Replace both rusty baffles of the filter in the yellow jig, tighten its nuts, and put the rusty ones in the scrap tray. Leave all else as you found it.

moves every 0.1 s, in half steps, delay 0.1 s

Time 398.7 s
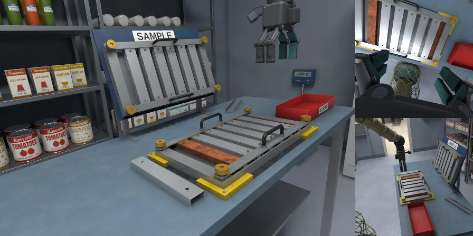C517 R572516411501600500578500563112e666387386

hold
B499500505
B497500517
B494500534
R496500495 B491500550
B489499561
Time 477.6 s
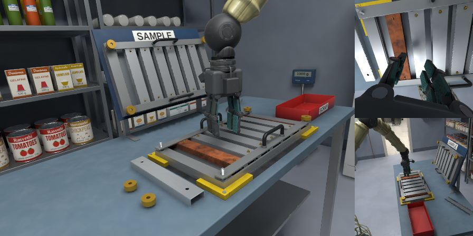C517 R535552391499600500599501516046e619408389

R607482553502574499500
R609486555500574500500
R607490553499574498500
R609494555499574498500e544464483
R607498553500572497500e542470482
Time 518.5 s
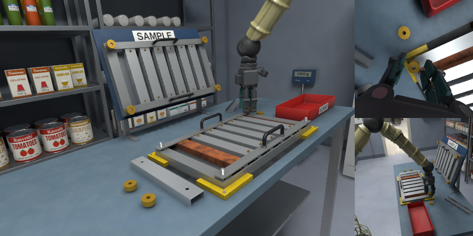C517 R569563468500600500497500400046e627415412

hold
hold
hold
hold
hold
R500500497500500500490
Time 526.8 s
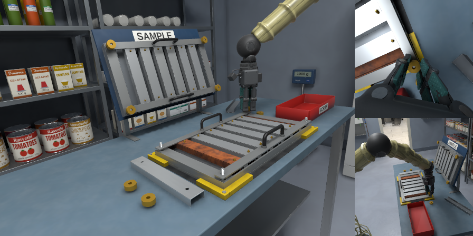C517 R569562469500600501478499598026e669437455

R500500497498388501500
R500500497500390500500e525542529
R500500497500390500500
R500500497500390500500e521538522
R500500497500392500500e524548527
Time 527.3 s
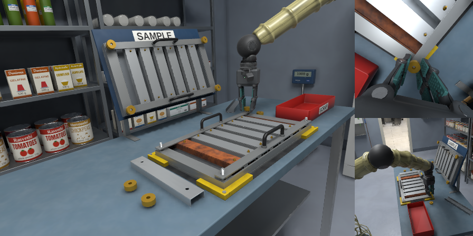C517 R569562469500600500405500531026e676447462

R500500497500398500500e523548525
R500500497500432500500
R500500497500476500515
R500500497500532500500
R500500497500578500500e490480490
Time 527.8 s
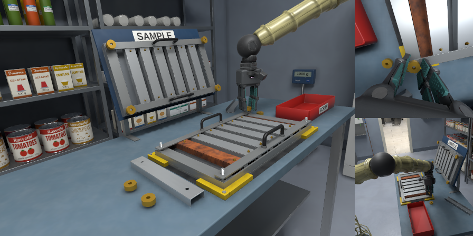C517 R570562468500600500400500492041e678452465

R499498498500602500500
R499500498498608501500e484472484
R499498498498610501500
R500498497500610500500e482468481
R500498500499610498500
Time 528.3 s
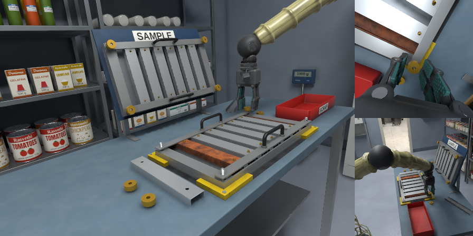C517 R570562468500600500439500579041e674444461

R500500500500610500500
R499500498500610500500e473462473
R500498497500612500500
R500496500498614501500
R499498498498616501500e462458461
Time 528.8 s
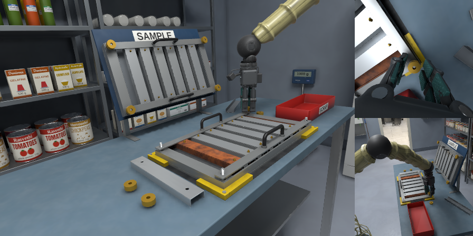C517 R570562468500600500537500593041e666434453

R499498498500618500500
R502500499499620498500e453458452
R500498500499620498500
R499498498500620500500e449462446
R499498498500620500500
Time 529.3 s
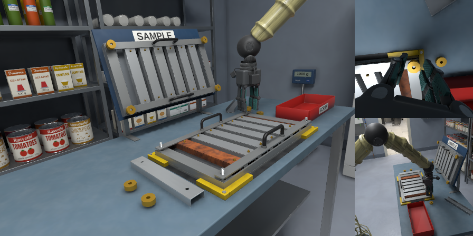C517 R569562468500600500600500509041e653423439

R502498499500622500500
R500498500500622500500e441472439
R499498498500620500500
R500500500500618500500
R500500500500620500500e440488437
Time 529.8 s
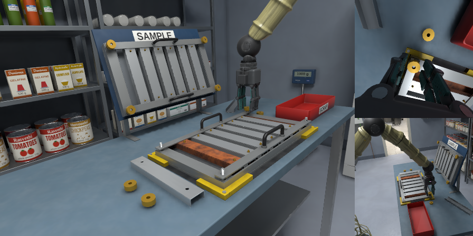C517 R570562468500600500550500414041e637416422

R499500498500614500500
R502498499500576500500
hold
R500500500500504500500
R500500500
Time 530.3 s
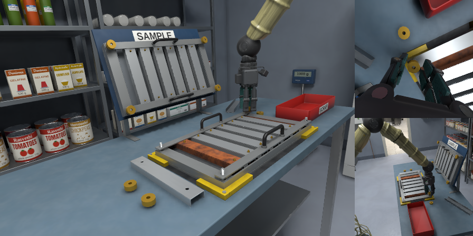C517 R570562468500600500496500400041e629415414

hold
hold
R500498497500498500481
R500500500500488500500
R500500500500448500500
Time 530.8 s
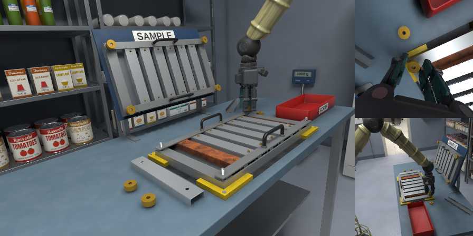C517 R569562468500600500500500400027e629415414

R500500497500408500500e550506553
R502500499500386500500
R502500499500380500492e565516569
R499500498500378500500
R499500498500378500500
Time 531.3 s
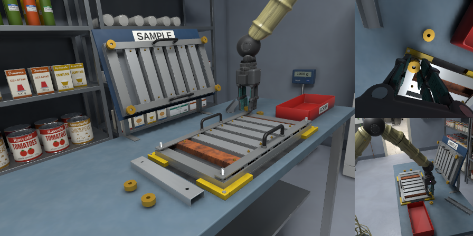C517 R569562468500600501584500446027e644418429

R499500498498380501500e566534568
R499500498498380501500
R499500498500380500500e561542564
R499500498500380500500
R499500498500380500500
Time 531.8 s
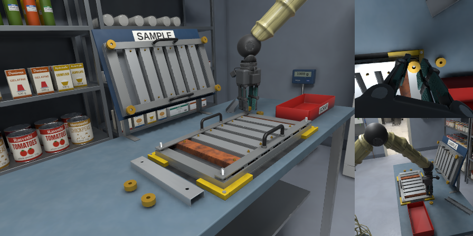C517 R570562468500600500585500552027e659427445

R499500498500380500500e546550551
R499500498500382500500
R499500498500384500500e538548542
R499500498500386500500
R498500497500390500500e528542532
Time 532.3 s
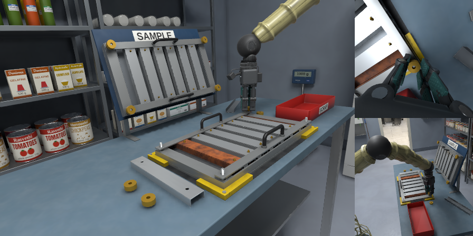C517 R570562469500600500493500600027e670439457

R498502497500390500500
R499502496500390500500e523540525
R499502496501390502500
R499502496500394500500e525544524
R499502496500396500500e526548526
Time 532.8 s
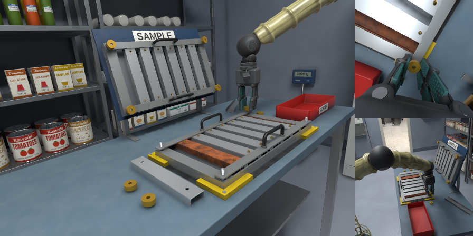C517 R569562469500600500412500547027e676449463

R499502496500394500500
R499502496500398500500
R499502496500436500500e509520509
R500502497498484501513
R500502497498538501500
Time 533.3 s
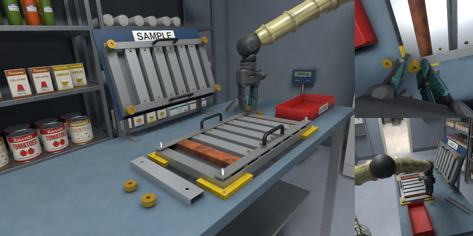C517 R569561469500600500401500483029e680456467

R499502496500582500500
R498498494500602500500e471448474
R500498497500608500500
R500496500500610500500
R500498500498610501500
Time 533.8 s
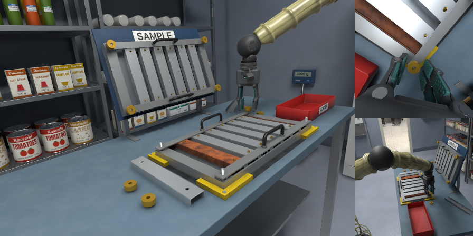C517 R570562468500600500425500566040e674445461

R499498498498610501500
R500500497499612498500e472462471
R499498498499614498500
R499498498500616500500e465458466
R500498500500616500500
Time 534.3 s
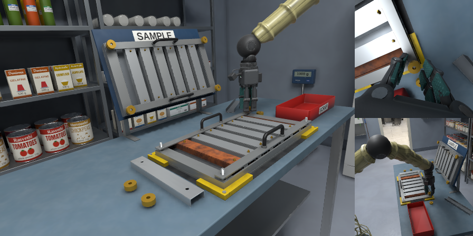C517 R569562468500600500520500598040e666434453

R502498499500618500500
R500498497500618500500e453458452
R499498498500620500500
R500498500500620500500
R500498500500620500500e446466443
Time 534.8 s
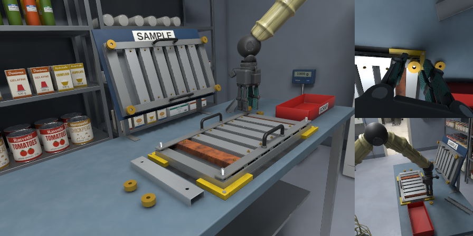C517 R570562468500600500597500525040e653422439

R499498498498620501500
R500500500498620501500
R500500500500620500500e437478437
R499498498500620500500
R500498497500620500500
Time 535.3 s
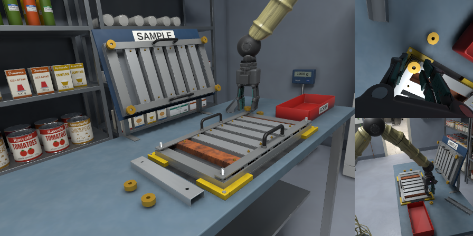C517 R569562468500600500565500424040e638416423

R502500499500620500500e439494436
R500500500500608500500
R500500500500564500500
R499498498500522500500
hold
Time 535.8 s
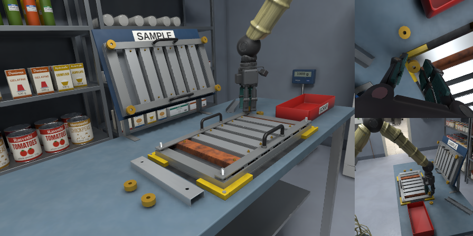C517 R569562468500600500496500400040e627415411

hold
R500500500500496500481
R500500500500488500500
R502500499500450500500
R500500497500408500500e547502552
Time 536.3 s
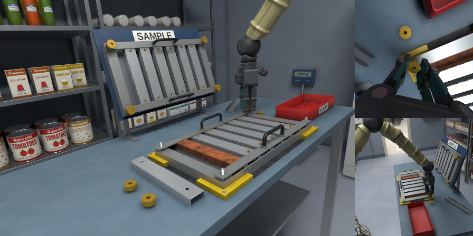C517 R569562468500600500512500401026e629415413

R500500497500386500500
R502500499500380500494e565512569
R499500498500378500500
R499500498500378500500e565524569
R499500498500380500500
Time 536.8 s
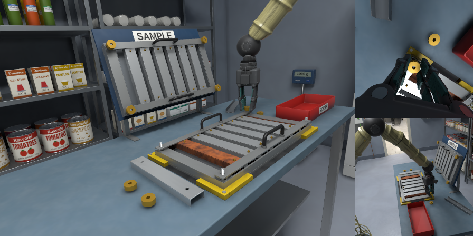C517 R569562468500600501594500466026e644418430

R499500498500380500500e565534569
R499500498500378500500
R500500497499378498500
R499500498499380498500e555546559
R499500498500380500500
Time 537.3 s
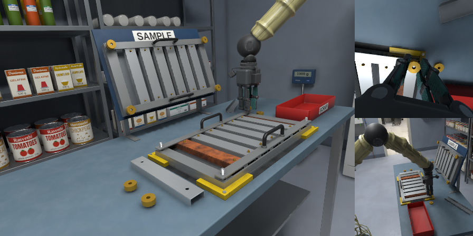C517 R569562468500600501571499570026e660427446

R500500497500382500500
R500500497500384500500e542548544
R500500497500388500500
R500500497500388500500
R500500497500390500500e528542532
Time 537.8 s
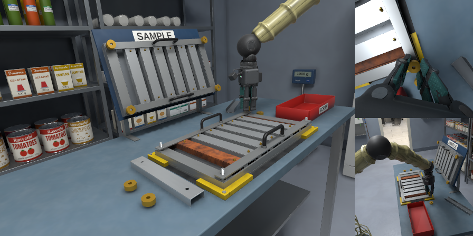C517 R569561469500600500473500596026e670439457

R500500497500392500500
R500500497500390500500e524540527
R500500497500390500500
R500500497500392500500e526546526
R500500497500392500500e523550525
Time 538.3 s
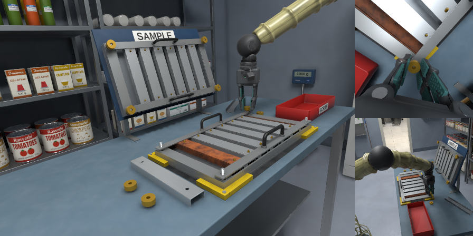C517 R569561469500600500404500528026e677449464

R500500497500400500500
R500500497500440500500
R500500497500488500514
R500500497500542500500e498494497
R499500498500584500500
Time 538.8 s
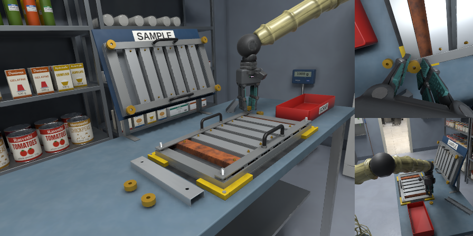C517 R570562468500600500400500495040e679453466

R498498497500604500500e472446471
R499498498500608500500
R499496498500610500500
R502498499498610501500
R500500500498610501500e475460471
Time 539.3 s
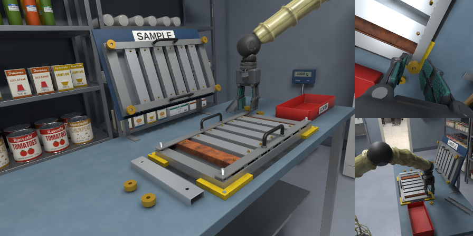C517 R569561468500600500441500581040e672441458

R500500500500612500500
R499498498499614498500e465460466
R500496497499616498500
R500498500500616500500e461458459
R499498498500618500500
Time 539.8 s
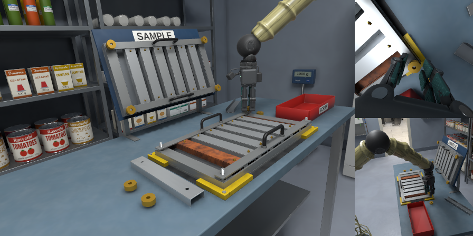C517 R569561468500600500542500591040e662429448

R499498498500620500500
R499498498500620500500e449460446
R500498497500620500500
R502500499500620500500
R500500500500620500500e442474440
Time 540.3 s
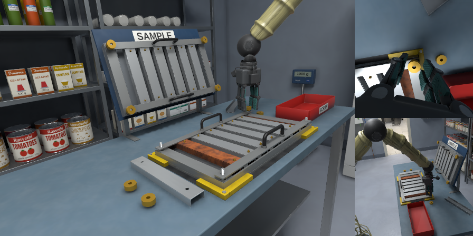C517 R570562468500600500600500502040e647419433

R499498498500620500500
R500498500498620501500
R500498500498620501500
R500500500500620500500e440492437
R500500500500620500500
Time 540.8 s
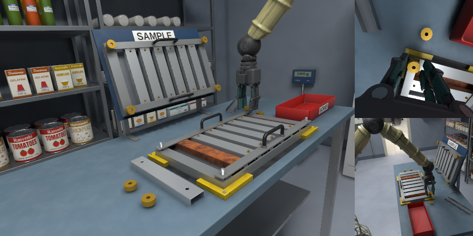C517 R569561468500600500544500410040e632415416

R502500499500606500500
R499498498500560500500
R499498498500518500500
hold
hold
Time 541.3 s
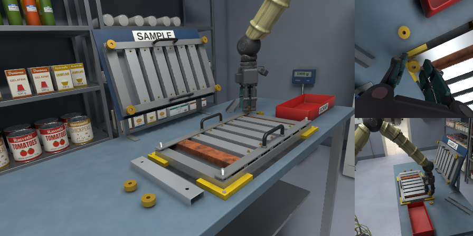C517 R570561468500600500496500400040e624415408

hold
R499498498500498500481
R500500500500488500500
R502500499502450499500e528498529
R500500497502408499500
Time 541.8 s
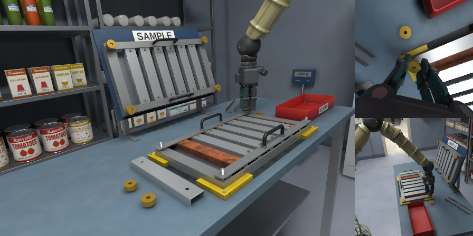C517 R569561468500600500513500401025e627414411

R502500499500386500500
R502500499500380500494
R499500498500380500500e566514571
R499500498499380498500
R499500498499380498500
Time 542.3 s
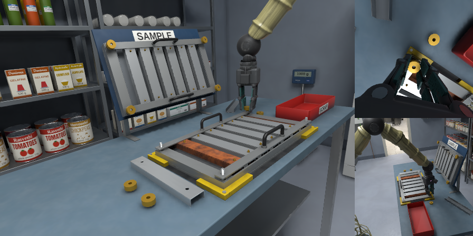C517 R569561468500600501594500465025e642417427

R499500498500378500500e566530571
R499500498498378501500
R499500498497380500500
R499500498499380498500e556544561
R499500498500380500500
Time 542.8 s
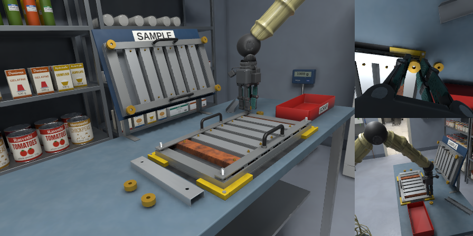C517 R569561468501600500571499570025e658426444

R500500497498382501500
R500500497500384500500e547546548
R500500497500386500500
R500502497498386501500
R500502497500386500500e533546535
